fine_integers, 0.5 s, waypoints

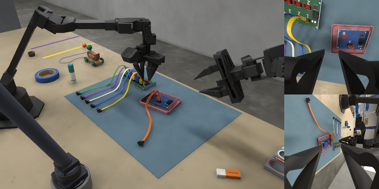R 412 -130 979, -11 85 -51, 1 52 86, 40. L 447 122 904, -4 0 -100, 5 -100 0, 30. Camera -178 -422 1350, 63 57 -53, 66 -75 -3
41173,-13039,97920,647,-26475,-14987,3997,44666,12188,90386,-31396,-846,679,2971

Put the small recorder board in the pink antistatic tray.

41197,-13024,97903,642,-26471,-14996,3997,44660,13477,93622,-31411,-889,660,2971
